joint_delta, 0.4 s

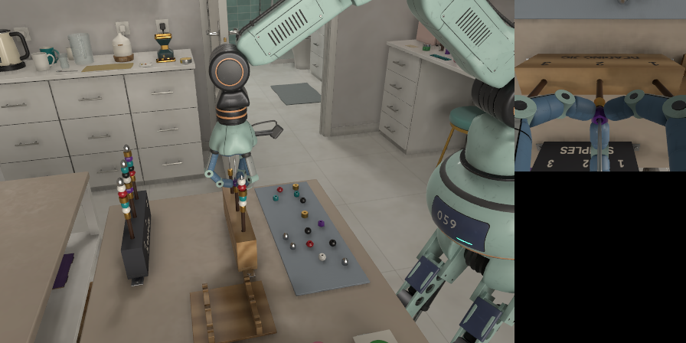R joints 21 34 81 4 57 -66, 522 -205 134, 0 0 -100, 73 69 0, 10, tips 0 -14 132, 11 6 131, -12 6 132. Torso joints 254. Base. Camera 816 456 562, -41 -78 -48, -88 48 -3

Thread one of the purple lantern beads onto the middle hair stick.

R500501501500498500512t500493500i506504500m494504500
